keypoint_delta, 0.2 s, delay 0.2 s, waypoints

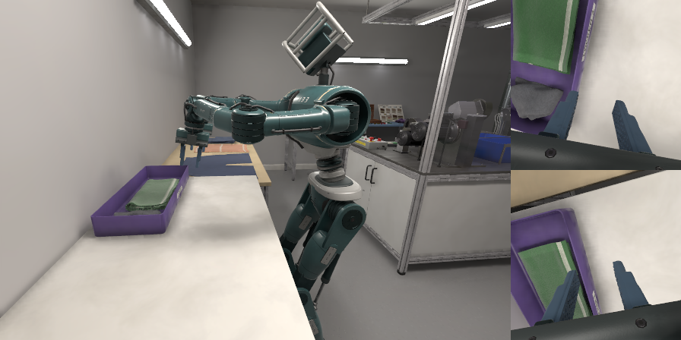R -265 251 1137, -16 99 -2, 98 16 11, 44. L -238 251 881, -17 98 -2, 98 17 12, 44. Base. Camera 1276, 0 30 95, 100 -1 0

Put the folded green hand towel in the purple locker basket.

done
